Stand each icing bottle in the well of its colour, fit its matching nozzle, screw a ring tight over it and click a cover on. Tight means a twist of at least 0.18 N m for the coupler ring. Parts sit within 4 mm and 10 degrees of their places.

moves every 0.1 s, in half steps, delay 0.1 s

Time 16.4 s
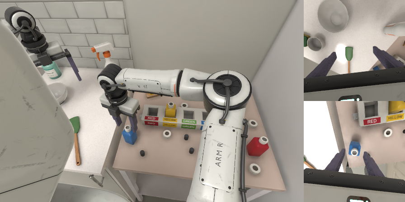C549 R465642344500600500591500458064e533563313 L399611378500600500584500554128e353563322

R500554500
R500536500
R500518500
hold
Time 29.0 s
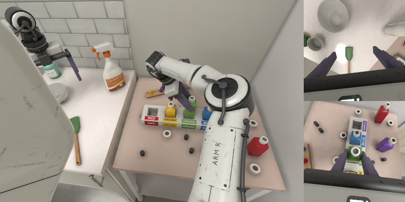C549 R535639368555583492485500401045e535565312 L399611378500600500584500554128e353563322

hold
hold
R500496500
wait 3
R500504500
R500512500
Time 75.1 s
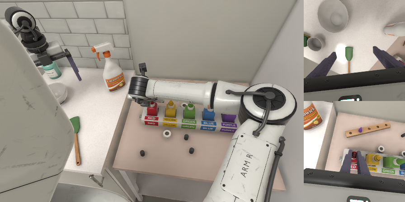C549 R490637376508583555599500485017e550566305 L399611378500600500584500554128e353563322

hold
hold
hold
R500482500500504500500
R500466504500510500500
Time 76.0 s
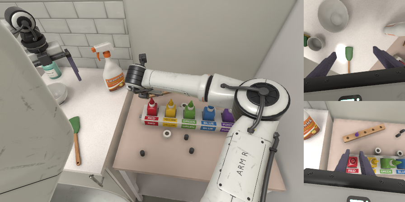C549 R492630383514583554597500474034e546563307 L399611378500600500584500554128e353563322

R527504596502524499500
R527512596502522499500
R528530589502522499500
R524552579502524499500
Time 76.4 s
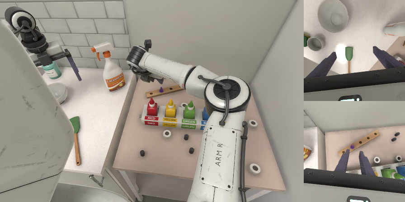C549 R499630404524583550590500457034e532568314 L399611378500600500584500554128e353563322

R518574559502524499500
R510584539503522498500
R506570520503516498500
R501548509503510501500
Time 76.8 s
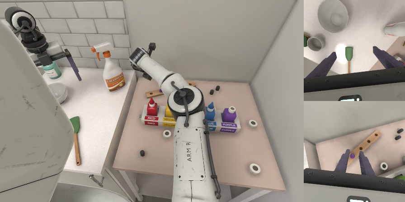C549 R503645417533583544581499442034e514581319 L399612378500600500584500554128e353563322

R502524503
hold
R500500500
hold
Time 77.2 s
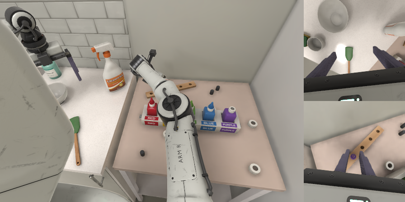C549 R503652418534583544578500438034e509585320 L399611378500600500584500554128e353563322

R500502500
R500510500
R500522500
R498534501
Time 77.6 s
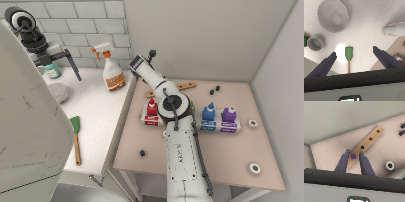C549 R503652418534583544579500438034e509586320 L399611378500600500584500554128e353563322

R500540500
R500534500
R500524500
hold
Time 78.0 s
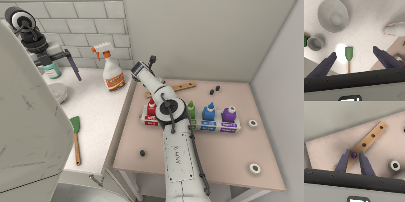C549 R503660418534583544579500438034e507590319 L399612378500600500584500554128e353563322

R500504500
R500500500500500500477
hold
hold
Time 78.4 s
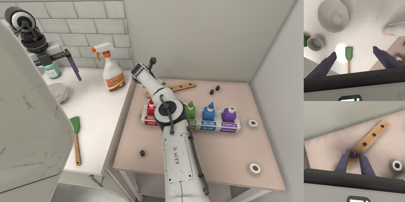C549 R503662418534583544579500438033e507591319 L399611378500600500584500554128e353563322

hold
hold
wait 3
R500482500500502500500
R502460499
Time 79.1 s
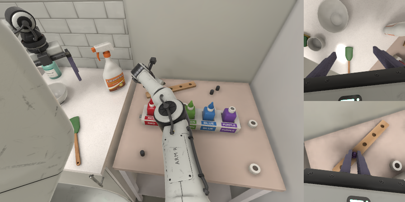C549 R503661418534583544578500438016e507591319 L399611378500600500584500554128e353563322

R508432495500508500500
R517414489500512500500
R528410477500514500500
R545418467500514500500
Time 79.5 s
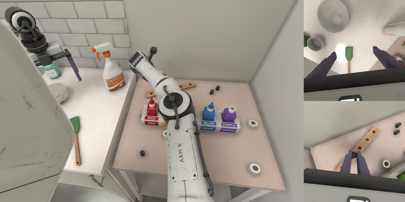C549 R505645416537583542574500433016e510583320 L399612378500600500584500554128e353563322

R562436456498514501500
R575456446497516499500
R581476442497516499500
R583492441498514501500
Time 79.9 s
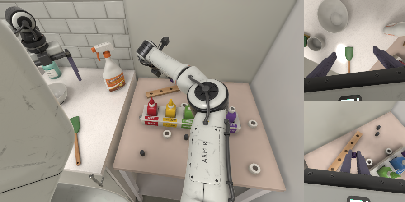C549 R520632406542583538566500425016e527572316 L399611378500600500584500554128e353563322

R584500438498514501500
R585502437499516498500
R585500439499516498500
R583500441498516501500
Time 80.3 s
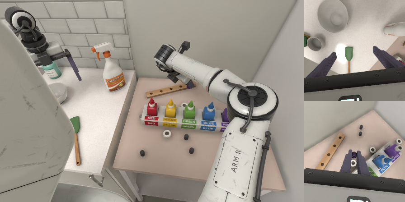C549 R538632392546583533558500418016e546568308 L399611378500600500584500554128e353563322

R585500439498514501500e563490451
R585500439500514500500
R584500438499516498500
R584502438497516499500
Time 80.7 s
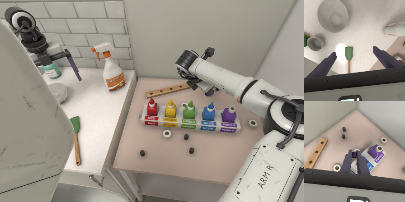C549 R557632378549583528548501413016e560566297 L399611378500600500584500554128e353563322

R583500441498514501500
R578500444500514500500
R559500455499510498500
R540500473499508498500
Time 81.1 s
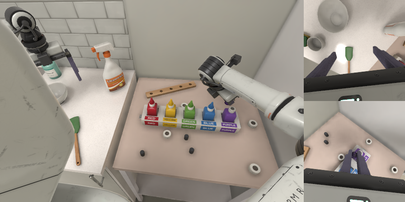C549 R574632365551583522539501408016e571568284 L399611378500600500584500554128e353563322

R519500486
hold
R500500500
hold
hold
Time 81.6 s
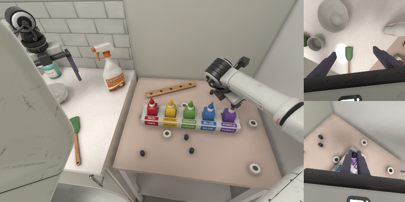C549 R578632363552583520537500407016e574568281 L399611378500600500584500554128e353563322

R500504500
R500508500
R500512500
R500516500
R500518500
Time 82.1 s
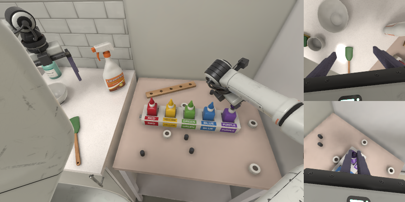C549 R578633363552583520537500407016e574569281 L399611378500600500584500554128e353563322

R500516500500500500517
R500510500
hold
hold
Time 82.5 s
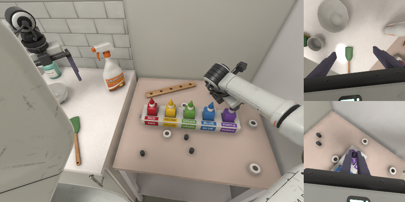C549 R578637362552583520537500407016e574570281 L399611378500600500584500554128e353563322

hold
hold
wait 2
R500484500499502503500
R503466501497504507500
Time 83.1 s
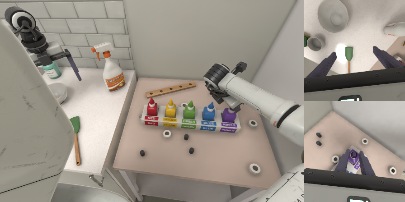C549 R578637362552583520537500407033e574570281 L399611378500600500584500554128e353563322

R512444500497506511500
R528434496495508515519e499474491
R554448492493510516500
R578474489493510516500
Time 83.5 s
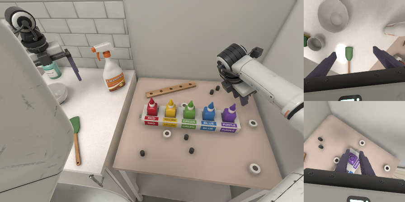C549 R582624362545588515532500405033e574566280 L399611378500600500584500554128e353563322

R588502490495510515500
R585524489495510515500
R567550491496510517500
R550572492498510515500
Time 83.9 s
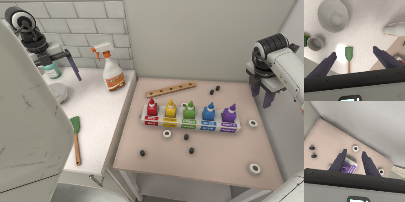C549 R601626359534594508524500403052e575568279 L399611378500600500584500554128e353563322

R533586496498510515500
R519592500496510517500
R508594502498510515500
R503588501498510515500
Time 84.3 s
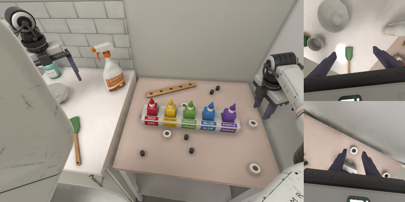C549 R607646359522598503516500401052e574575283 L399611378500600500584500554128e353563322

R502568499497506511500
R500544500500504507500
R500522500
hold
